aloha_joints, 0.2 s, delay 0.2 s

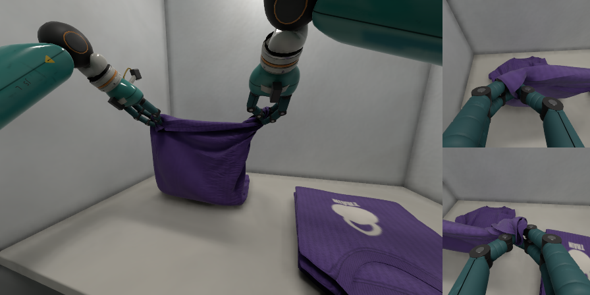R joints 82 38 -51 107 31 -96 162, 597 -68 306, 82 -3 -57, -4 -100 0, 0, tips 0 -3 145, 12 4 147, -12 2 147. L joints 55 36 1 94 -136 83 -88, 659 256 295, 76 -28 -59, -34 -94 1, 0, tips 0 5 146, 12 -4 148, -12 -6 147. Torso joints 481. Base. Head 5 10. Camera 201 8 293, 98 9 -17, 9 -100 0
[0.955, 0.635, 0.015, 1.640, -2.382, 1.440, -1.537, 0.00, 0.000, 0.005, 0.146, 0.012, -0.004, 0.148, -0.012, -0.006, 0.147, 1.428, 0.669, -0.889, 1.863, 0.534, -1.674, 2.823, 0.00, 0.000, -0.003, 0.145, 0.012, 0.004, 0.147, -0.012, 0.002, 0.147, 0.481, 0.000, 0.000, 0.000, 0.088, 0.175]

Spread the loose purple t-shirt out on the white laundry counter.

[0.862, 0.647, 0.030, 1.751, -2.374, 1.462, -1.509, 0.00, 0.000, -0.029, 0.123, 0.012, 0.023, 0.131, -0.012, 0.020, 0.132, 1.388, 0.659, -0.907, 1.946, 0.525, -1.732, 2.874, 0.00, 0.000, 0.028, 0.124, 0.012, -0.022, 0.131, -0.012, -0.022, 0.131, 0.480, 0.000, 0.000, 0.000, 0.088, 0.173]
